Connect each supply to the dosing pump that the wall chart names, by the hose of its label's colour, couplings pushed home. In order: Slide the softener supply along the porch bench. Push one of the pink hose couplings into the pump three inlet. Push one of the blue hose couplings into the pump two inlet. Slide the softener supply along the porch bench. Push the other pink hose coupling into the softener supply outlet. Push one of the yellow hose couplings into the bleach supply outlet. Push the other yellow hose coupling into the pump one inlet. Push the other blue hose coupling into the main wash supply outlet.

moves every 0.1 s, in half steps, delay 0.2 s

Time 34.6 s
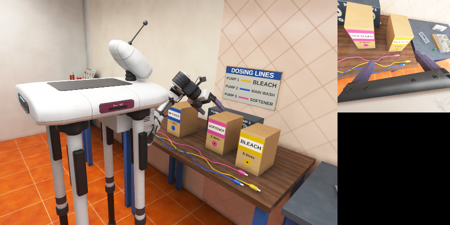C517 R557573496572565525561459432110e514563567

hold
R500496500
R500486500e500486500
R500470500e500470500
R500458500e500458500
R500448500e498454499
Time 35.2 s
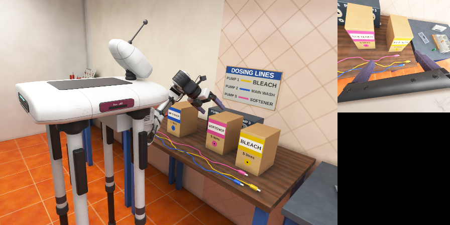C517 R557570496572565525561459432110e514560567

R500448500e498454499
R500456500e500458500
R500460500e500458500
R500458500e500458500
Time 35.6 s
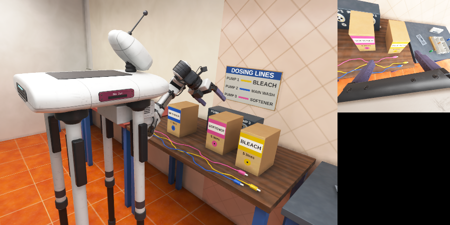C517 R557561496572565524561459432110e514552567

R500456500e500458500
R500460500e500458500
R500460500e500458500
R500460500e500458500
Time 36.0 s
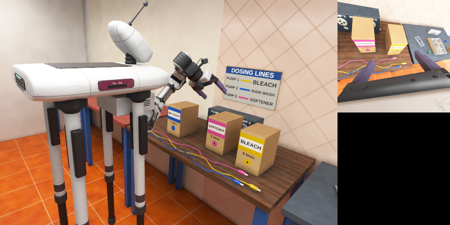C517 R557552496572565524561459432110e514543567

R500458500e500458500
R500464500e502460501
R500476500e503468503
Re502484501
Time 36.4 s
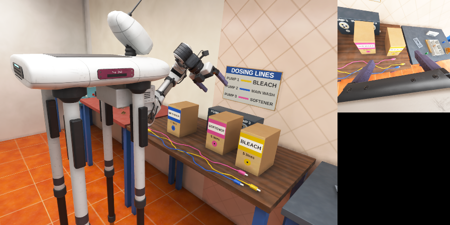C517 R557543496572565525561459432110e514534567

hold
hold
hold
hold
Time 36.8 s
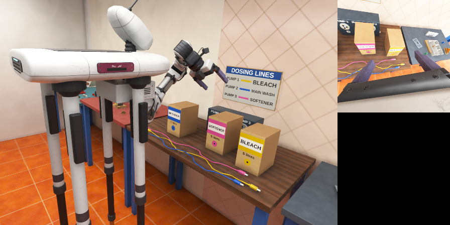C517 R557541496572565525561459432110e514530568

hold
B501495500
B503488500
B506479500
B508472500
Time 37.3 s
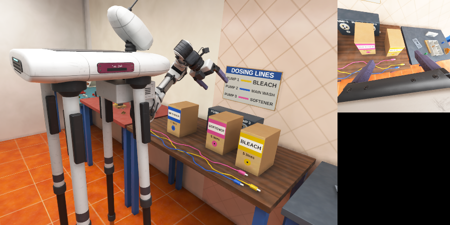C517 R557541496572565524560459432110e515530567

B510466501
B511463501
B511462500
B510462500
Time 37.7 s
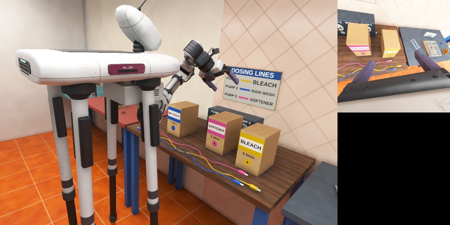C517 R568541489572565525561459432110e524530561

B510464500
B509467501
B508473500
B506480500
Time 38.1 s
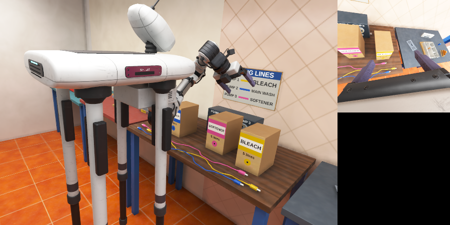C517 R582541480572565525561459432110e538530552

B503488500
hold
hold
hold
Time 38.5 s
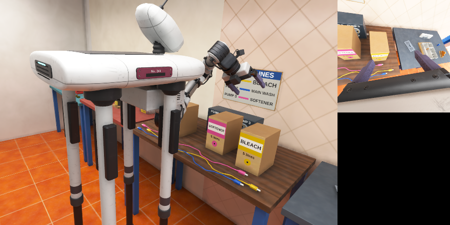C517 R589541476572565525561459432110e547530547

hold
hold
hold
hold
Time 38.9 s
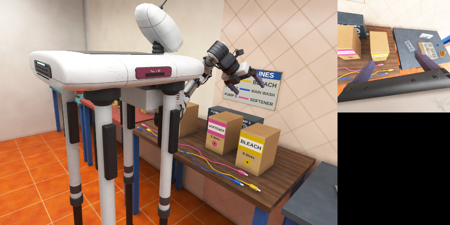C517 R589541476572565525561459432110e546530547

hold
R504498498498500499500
R510496498494500495500
R517492495490498490500e495502506
R525488492487498484500e489498507
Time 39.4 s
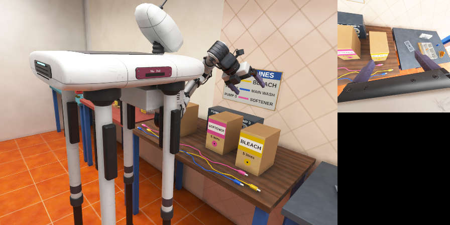C517 R589541476572565524560458432110e546530547

R533480488482498481500e488500508
R540474486476498475500e488504511
R547466487473500470500e484504513
R550458486471502466500e483506517
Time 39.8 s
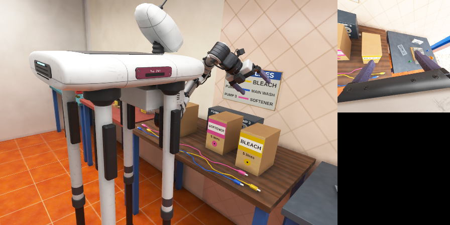C517 R595538474579558518555443439110e545531548

R551448485469504462500e481506518
R551438485467506458500e478506518
R550428486468508454500e475506521
R543418486468512451500e472508521
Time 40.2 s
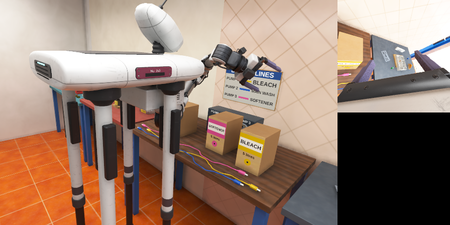C517 R606528471592538507537419454110e541532552

R533412485469518449500e468510523
R521408484475524449500e466510526
R510410482480528448500e464510525
R495416478485534449500e461512525
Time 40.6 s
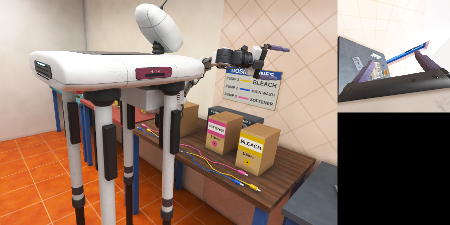C517 R615510468600504493502404473110e536533556

R480426474492538452500e460514524
R467442468501540457500e458512523
R458464463512542463500e457512522
R452490461520544470500e457514522
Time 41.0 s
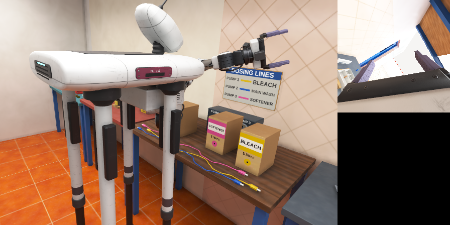C517 R613493463590468470463408485110e528534561

R452518461529542477500e455514520
R454548465537538486500e454512519
R462576474545534495500e452512518
R470600486552528503500e452512515
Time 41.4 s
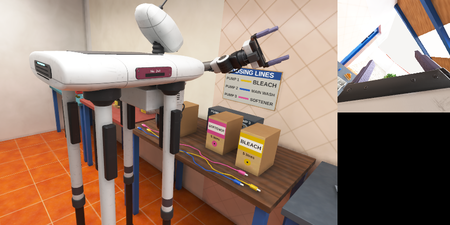C517 R603493455569459440441420486110e518537565

R482624503557518513500
R491640524559508519500e451512509
R499646546559500525500e452512508
R509650572560492528500e454510506
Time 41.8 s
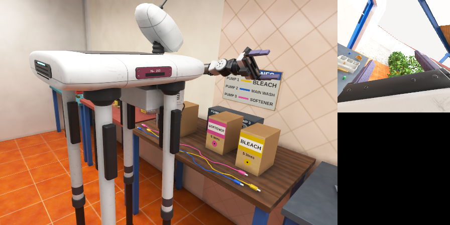C517 R597515453558489419441426468110e508539568

R511646594560482531500e453508503
R512638613556474533500e455506502
R511626630553466533500e456504500
R505612643550462530500e458504497
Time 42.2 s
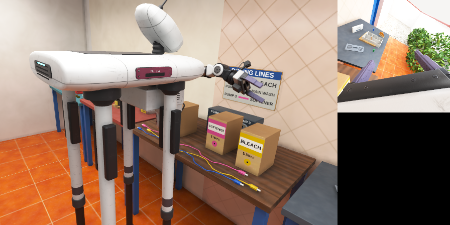C517 R599546469561535429460437434110e498541569

R498594648547458528500e461504497
R491576647542454524500e463502495
R485560645540454520500e465500495
R479546640536454516500e467500494
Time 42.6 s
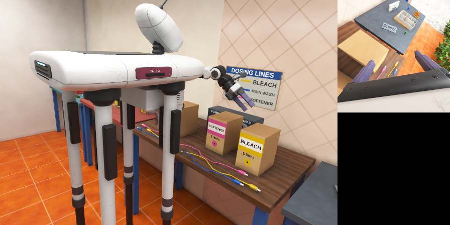C517 R599569499565568465494459409110e488544570

R475532626531456515500e474498494
R470522613527460511500e477500494
R472512598524464509500e481500495
R473508581521468506500e484498495
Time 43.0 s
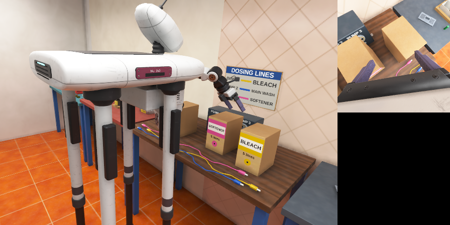C517 R595578528561579504528483406110e481545569

R475504565516474505500e485498496
R481500549513480503500e490498497
R488500534509486502500e494498498
R493500518e494498498
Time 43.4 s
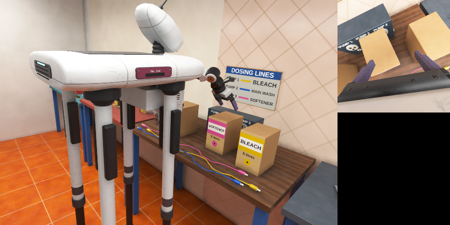C517 R589580545554580527549497413110e477545568

R498500506503498500500e498500499
hold
R500500497500500500500
hold
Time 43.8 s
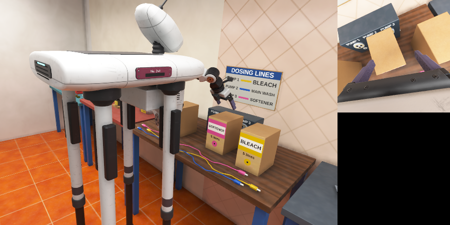C517 R588580548552579533553500415110e476545567

R503500503499500502460
R510502513495498506460e523514513
R520506529491496514460e545526524
R537510556483494525500e566514520
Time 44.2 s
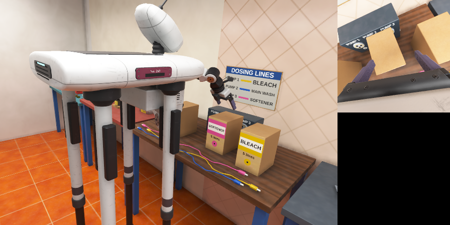C517 R588580549552579532553500415110e477545568

R550514574479492532500e582498513
R558516584477490535460e596494509
R562518589474490535460
R563522590474490535468
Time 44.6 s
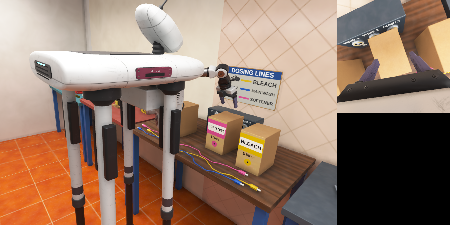C517 R596583561534591523557500418077e489548572

R562528586474490535500
R554534573472490534500
R546538558474490533500
R529532537481492523500
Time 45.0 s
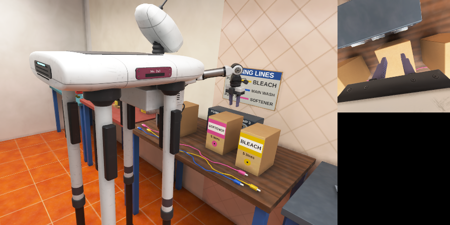C517 R609588580507600505563500422038e514549572

R516522518489496514500
hold
R502502501
hold
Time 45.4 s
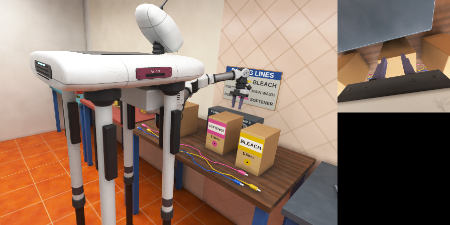C517 R615594586491599491566499425038e534554568

hold
R501510498
R501522496
R501538496
R501548498
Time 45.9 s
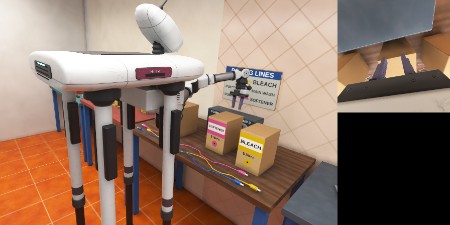C517 R615595586491599492566500425038e534555568

R501554498
R500552500
R500548500
R499544502
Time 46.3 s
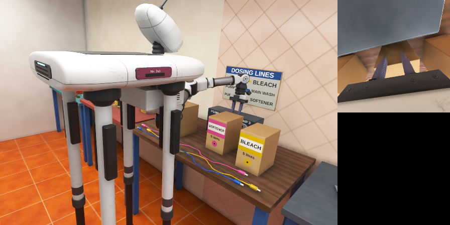C517 R615605585491599492566500425038e533559570

R500540500
R500538500
R500534500
R500530500
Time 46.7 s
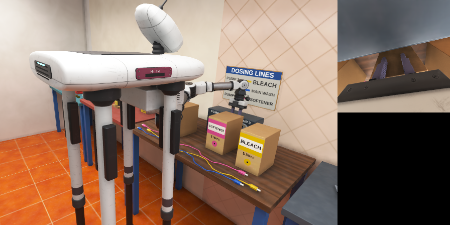C517 R615614585491599492566500425038e532563571

R498528499
R497524497
R492514494
R486504489
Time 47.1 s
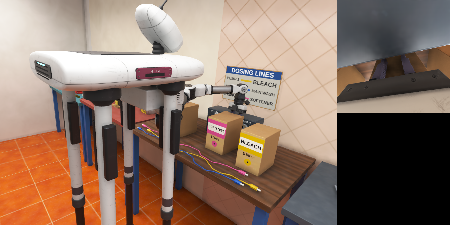C517 R615621585491599492566500425038e531567572

R480500486e479490506
R472500480499500502500
R463500475
R461498476
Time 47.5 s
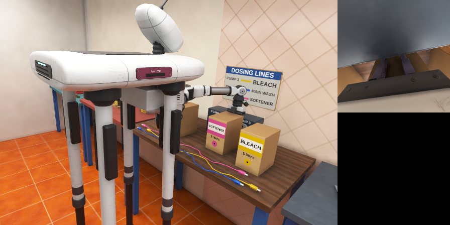C517 R613623584493599493567500425038e528567573

R467500481
R477500484
R486500489
hold
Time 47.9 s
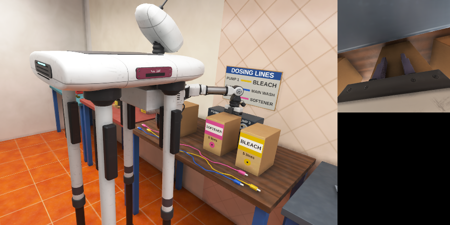C517 R607623581493600493567499426038e521565575

hold
hold
R483500483
R471500472498502506500
R456500456
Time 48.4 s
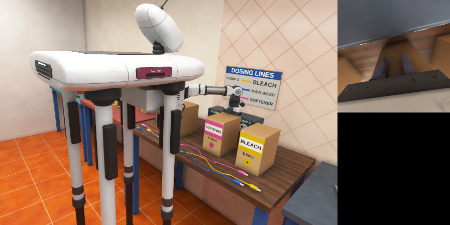C517 R606623581493600493567499426038e520565575

R446498446
R441500442
R441500442496502505462
R443500443
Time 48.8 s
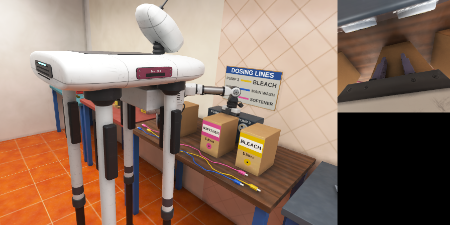C517 R600623575493600494567500426038e514564576

R446500446
R458500456
R471500469
R495498478
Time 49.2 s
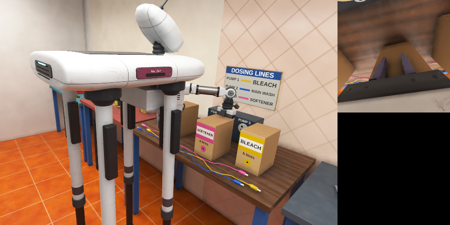C517 R591623565493600494567500426038e505562577

R514496480
R536490475
R553486473500502503500
R558486467506500502500
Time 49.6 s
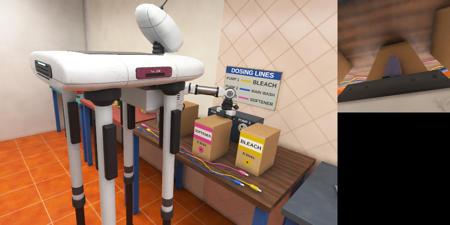C517 R590622561492599493567500426000e505562577

R550488461512500502500
R541486459512500502500
R534488461510500500500
R526490462510500500500
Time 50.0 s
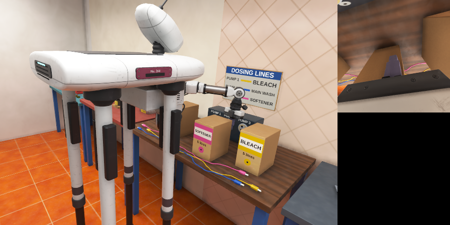C517 R601620554490599497567504425000e518559574

R513492459512500502500
R486494457513500503500
R462498458514502501500e491484498
R451502462512502502500e482486500
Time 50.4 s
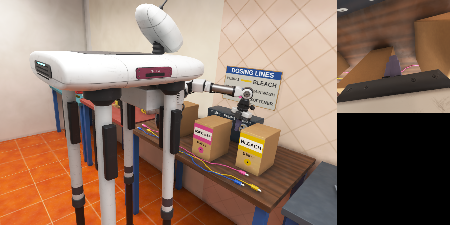C517 R606617545489599506566512426000e527554570

R452504464510500500500
R455510466509500502500
R459516472506500502500
R465520479
